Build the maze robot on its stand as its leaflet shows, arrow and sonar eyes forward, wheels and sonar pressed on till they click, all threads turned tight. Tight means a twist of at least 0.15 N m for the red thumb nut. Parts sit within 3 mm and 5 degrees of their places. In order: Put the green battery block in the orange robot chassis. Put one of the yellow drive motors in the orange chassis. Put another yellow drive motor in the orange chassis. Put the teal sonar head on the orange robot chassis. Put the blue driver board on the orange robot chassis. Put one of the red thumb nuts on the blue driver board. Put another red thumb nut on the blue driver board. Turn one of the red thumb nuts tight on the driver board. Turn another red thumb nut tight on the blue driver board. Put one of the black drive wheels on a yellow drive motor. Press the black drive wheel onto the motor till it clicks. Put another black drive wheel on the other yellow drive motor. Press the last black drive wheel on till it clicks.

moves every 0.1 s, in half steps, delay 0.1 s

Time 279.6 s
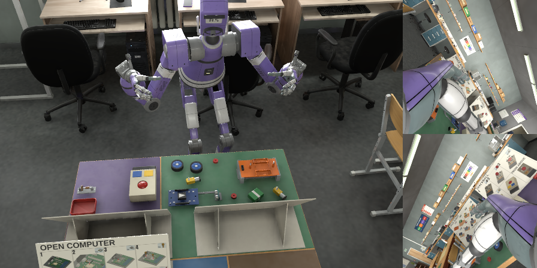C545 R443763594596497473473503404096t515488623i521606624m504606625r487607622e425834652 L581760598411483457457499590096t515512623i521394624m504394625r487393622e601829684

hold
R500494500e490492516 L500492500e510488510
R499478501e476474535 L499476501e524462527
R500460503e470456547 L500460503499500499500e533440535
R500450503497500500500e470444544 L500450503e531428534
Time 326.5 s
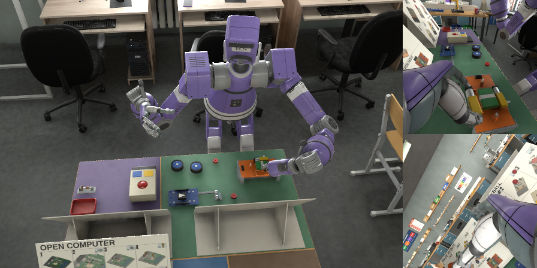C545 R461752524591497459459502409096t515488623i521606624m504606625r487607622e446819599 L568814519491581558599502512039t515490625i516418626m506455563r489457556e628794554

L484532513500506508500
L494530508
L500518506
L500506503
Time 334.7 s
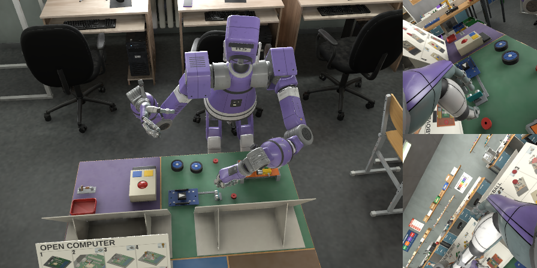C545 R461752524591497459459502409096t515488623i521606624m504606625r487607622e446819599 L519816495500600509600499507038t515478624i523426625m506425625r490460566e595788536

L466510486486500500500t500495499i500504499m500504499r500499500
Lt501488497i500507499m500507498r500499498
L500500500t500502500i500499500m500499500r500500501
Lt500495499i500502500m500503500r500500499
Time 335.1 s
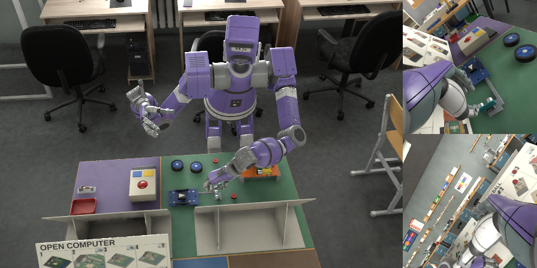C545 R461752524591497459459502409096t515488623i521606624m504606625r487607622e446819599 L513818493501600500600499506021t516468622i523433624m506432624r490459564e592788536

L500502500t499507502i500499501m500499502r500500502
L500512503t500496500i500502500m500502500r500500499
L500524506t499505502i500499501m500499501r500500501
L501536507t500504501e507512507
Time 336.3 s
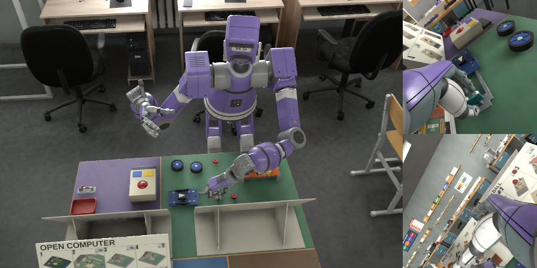C545 R461752524591497459459502409096t515488623i521606624m504606625r487607622e446819599 L513831495502600500600498507029t515475625i523431626m506431625r490459566e593794540

L500500500t500494500i500506500m500505500
hold
Lt500494500i500506500m500506500
Lt500495500i500506500m500506500
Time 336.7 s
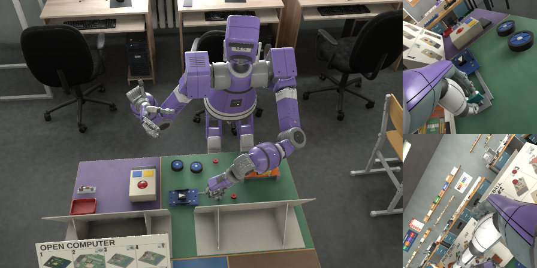C545 R461752524591497459459502409096t515488623i521606624m504606625r487607622e446819599 L513831496502600500600498507018t515470625i523437626m506436626r490459566e593794540

Lt500496500i500506500m500506500
Lt500495500i500506500m500506500
Lt500499499i500502499m500501499
Lt501488496i499506497m499505497r500500499
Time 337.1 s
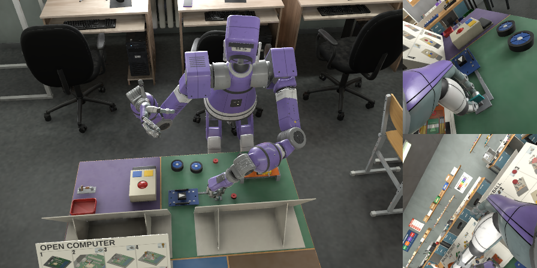C545 R461752524591497459459502409096t515488623i521606624m504606625r487607622e446819599 L513831495502600500600498507012t515468625i524441626m507441626r490459566e593794540

Lt502478491i498511495m499509494r500500497
Lt503471488i497514495m499513494
Lr500500497
Lt503474489i498515495r500500497
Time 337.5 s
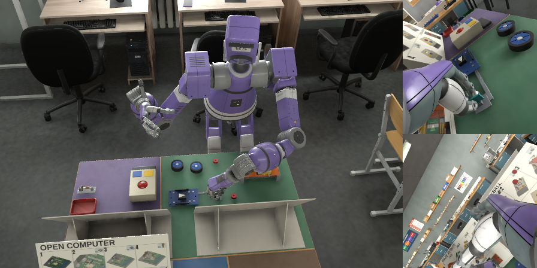C545 R461752524591497459459502409096t515488623i521606624m504606625r487607622e446819599 L513831496502600500600498507009t515465624i523441626m506441625r490459563e593794540

Li498515494
Lr500500497
hold
Lr500499497
hold
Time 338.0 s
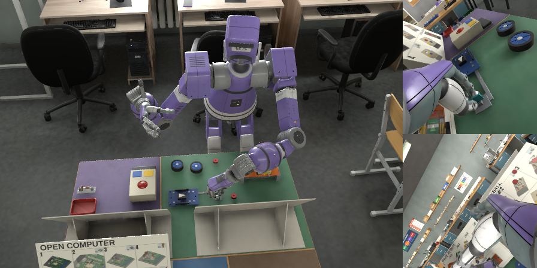C545 R461752524591497459459502409096t515488623i521606624m504606625r487607622e446819599 L513831496502600500600498507009t515465624i523441626m506441625r490459559e593794540

hold
L500490500r500499498
L500478500
L501464499
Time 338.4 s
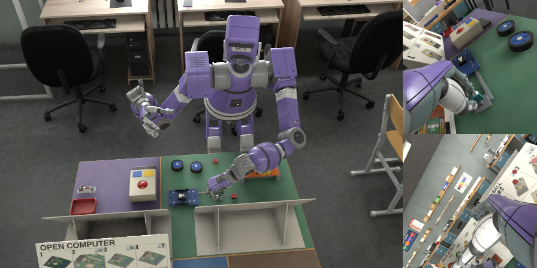C545 R461752524591497459459502409096t515488623i521606624m504606625r487607622e446819599 L513830495502600500600498507009t515465624i523441626m506441625r490458557e593793539

L506458497
L517448497
L530442499
L545434500
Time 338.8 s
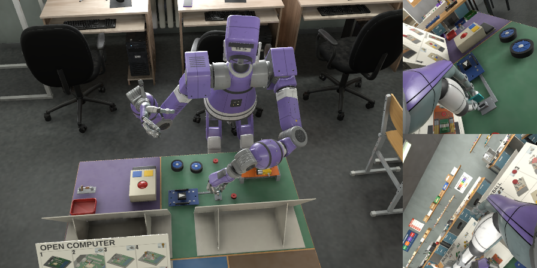C545 R461752524591497459459502409096t515488623i521606624m504606625r487607622e446819599 L515821495502600500600498507009t515465624i523441626m506441625r490458556e596790537

L557434503
L555444504
L544458504
L525476503
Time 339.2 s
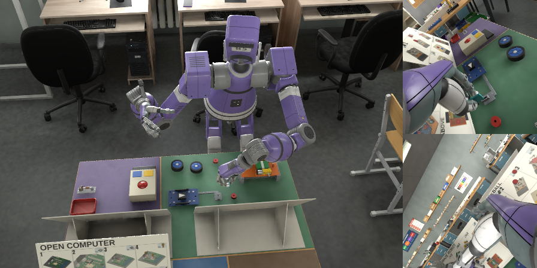C545 R461752524591497459459502409096t515488623i521606624m504606625r487607622e446819599 L526808496501600500600499507009t515465624i523441626m506441625r490458556e604785537

hold
hold
hold
hold
B499500500
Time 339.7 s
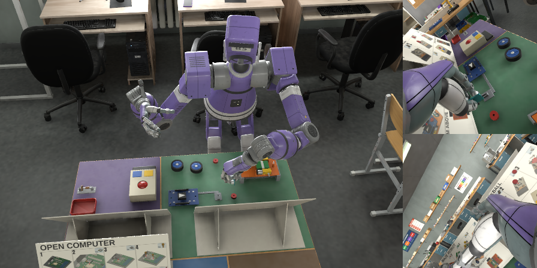C545 R461752524591497459459502409096t515488623i521606624m504606625r487607622e446819599 L528806496502600500600498507009t515465624i523441626m506441625r490458556e605785537

B491504500
B478511500
B464518499
L504494510499500501500t502474489r500499500 B455522499
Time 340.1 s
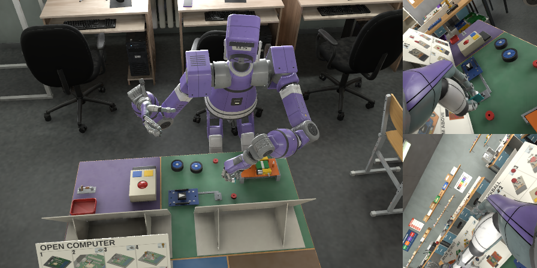C545 R464752531591497459459503409096t515488623i521606624m504606625r487607622e449819607 L530807503502600501600498507009t515465624i523441626m506441625r490458556e607785545

B454522499
B461518500
B475512500
hold
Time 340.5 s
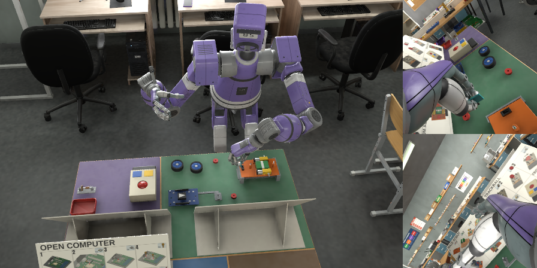C545 R470751550591497458459502409096t515488623i521606624m504606625r487607622e455819624 L537806522501600500600499507009t515465624i523441626m506441625r490457556e614785562

hold
hold
hold
hold
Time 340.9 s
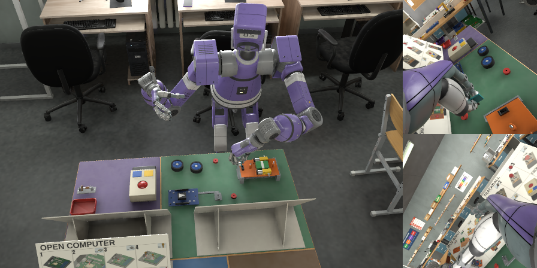C545 R470752548591497458459503409096t515488623i521606624m504606625r487607622e455819624 L537806520501600500600499507009t515465624i523441626m506441625r490457556e614785562

hold
hold
L507514518
L517530540
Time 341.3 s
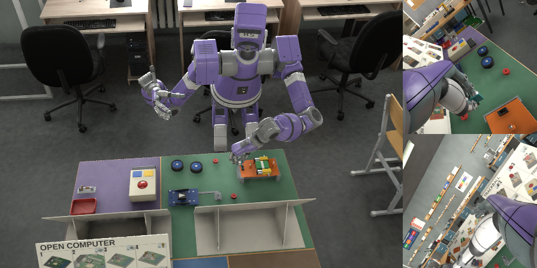C545 R470752548591497458459502409096t515488623i521606624m504606625r487607622e455819624 L537807522501600500600499507009t515465624i523441626m506441625r490457556e615786562

L523546545500498503500
L517550537
L510546521
L503536508
